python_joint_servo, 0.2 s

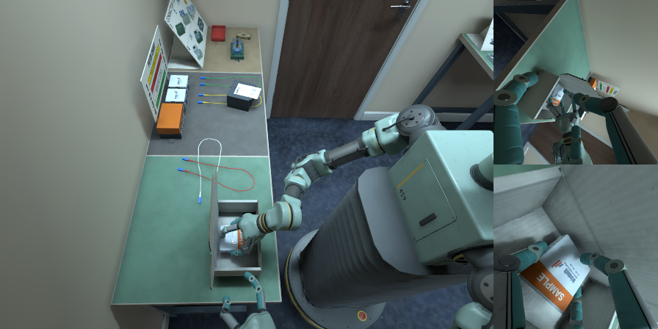R joints 43 6 -54 102 42 -118 154, 592 -9 913, 70 -1 -72, 35 -87 35, 70, tips 0 -57 148, 14 8 147, -47 29 148. L joints 44 50 -31 107 99 -67 -135, 587 198 1052, 55 -67 -50, 75 12 65, 82, tips 0 4 145, 62 -36 147, -62 -35 147. Torso joints 401. Base. Camera 577 277 1774, -5 -55 -83, -100 3 4
right.servo_j([0.750, 0.111, -0.934, 1.773, 0.736, -2.064, 2.695])
right.gripper.move(0.070)
right.move_thumb(0.000, -0.057, 0.148)
right.move_index(0.014, 0.008, 0.147)
right.move_middle(-0.047, 0.029, 0.148)
left.servo_j([0.769, 0.866, -0.547, 1.863, 1.724, -1.168, -2.364])
left.gripper.move(0.082)
left.move_thumb(0.000, 0.004, 0.145)
left.move_index(0.062, -0.036, 0.147)
left.move_middle(-0.062, -0.035, 0.147)
torso.move(0.401)
base.move(0.000, 0.000, 0.000)

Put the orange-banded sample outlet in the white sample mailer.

right.servo_j([0.749, 0.117, -0.933, 1.777, 0.737, -2.063, 2.692])
right.gripper.move(0.055)
right.move_thumb(0.000, -0.052, 0.148)
right.move_middle(-0.043, 0.023, 0.148)
left.servo_j([0.769, 0.865, -0.548, 1.867, 1.720, -1.169, -2.358])
left.gripper.move(0.081)
left.move_thumb(0.000, 0.005, 0.144)
left.move_index(0.062, -0.035, 0.146)
